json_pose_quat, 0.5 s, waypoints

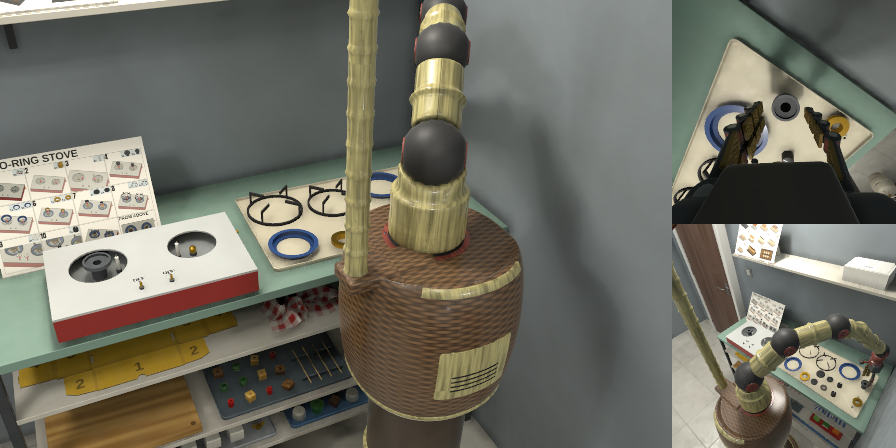R 644 -380 99, -1 1 -100, -82 -57 0, 66. Base. Camera -942 639 1079, 76 -34 -55, -40 -92 1
{"arm": {"position": [0.644, -0.380, 0.099], "rotation": [0.003, -0.885, 0.465, 0.007], "gripper": 0.066}, "base": [0.000, 0.000, 0.000]}

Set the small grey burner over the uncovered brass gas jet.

{"arm": {"position": [0.640, -0.379, 0.064], "rotation": [0.001, -0.887, 0.461, 0.004]}}
